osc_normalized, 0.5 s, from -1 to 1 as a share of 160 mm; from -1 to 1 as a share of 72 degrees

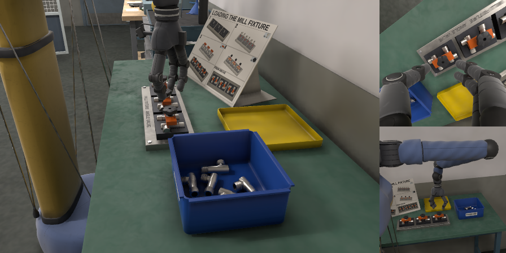R 445 -462 146, 0 1 -100, 43 90 1, 56, tips 0 -40 177, 15 39 178, -15 39 178. Base. Camera 485 -1256 456, 2 88 -47, 100 -2 0

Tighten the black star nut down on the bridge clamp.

[0.000, 0.000, 0.164, 0.000, 0.000, 0.000, 0.16, 0.000, 0.000, 0.000, 0.000, 0.000, 0.000, 0.000, 0.000, 0.000, 0.000, 0.000, 0.000]
